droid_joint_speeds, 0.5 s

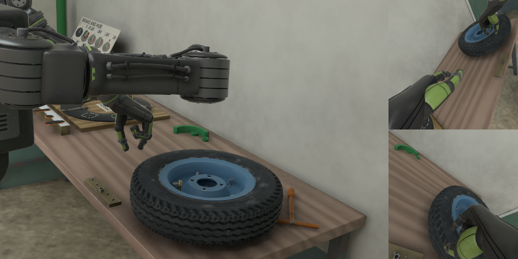R joints 85 18 -100 121 49 -102 121, 404 -31 159, 0 0 -100, 95 -32 0, 11, tips 15 28 124, 15 66 126, 6 44 74, -10 40 66, -21 39 59. L joints 71 86 -66 113 104 -61 -21, 415 338 251, -1 -1 -100, -71 71 0, 32, tips 68 -88 86, 32 -130 110, 5 -139 115, -21 -130 111, -46 -110 96. Torso joints 467. Base. Camera -275 -885 607, 68 65 -34, 71 -70 7

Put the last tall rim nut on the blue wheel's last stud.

[-0.02, -0.63, -0.13, -0.38, 0.27, -0.17, 0.64, 0.88, 0.000, 0.000, 0.000, 0.000, 0.000, 0.000, 0.000, 0.000, 0.000, 0.000, 0.000, 0.000, 0.000, 0.000, 0.000, 0.00, -0.01, 0.00, 0.00, -0.01, 0.00, 0.01, 0.67, 0.000, 0.000, 0.000, 0.000, 0.000, 0.000, 0.000, 0.000, 0.000, 0.000, 0.000, 0.000, 0.000, 0.000, 0.000, 0.002, 0.000, 0.000, 0.000]
